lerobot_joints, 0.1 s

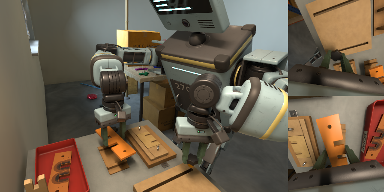R joints 127 12 -98 81 -84 84 -18, 543 -15 81, 1 0 -100, 100 -5 1, 55. L joints 112 53 -74 122 -90 100 116, 438 232 108, 1 -1 -100, 74 -67 1, 30. Torso joints 355. Base. Camera 800 417 453, -62 -68 -38, -75 66 4
{"right_j1.pos": 126.6, "right_j2.pos": 11.6, "right_j3.pos": -97.8, "right_j4.pos": 81.5, "right_j5.pos": -83.9, "right_j6.pos": 84.3, "right_j7.pos": -17.8, "right_grip.pos": 50, "left_j1.pos": 111.8, "left_j2.pos": 53.2, "left_j3.pos": -73.6, "left_j4.pos": 121.6, "left_j5.pos": -90.0, "left_j6.pos": 100.0, "left_j7.pos": 115.7, "left_grip.pos": 27, "t1.pos": 354.8, "forward.pos": 0.0, "left.pos": 0.0, "turn_left.pos": 0.0}

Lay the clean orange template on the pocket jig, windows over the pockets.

{"right_j1.pos": 126.9, "right_j2.pos": 12.3, "right_j3.pos": -97.0, "right_j4.pos": 85.4, "right_j5.pos": -84.0, "right_j6.pos": 84.9, "right_j7.pos": -34.9, "right_grip.pos": 40, "left_j1.pos": 111.8, "left_j2.pos": 53.2, "left_j3.pos": -73.6, "left_j4.pos": 121.7, "left_j5.pos": -90.0, "left_j6.pos": 100.0, "left_j7.pos": 115.7, "left_grip.pos": 19, "t1.pos": 354.4, "forward.pos": -0.1, "left.pos": 0.1, "turn_left.pos": 0.0}
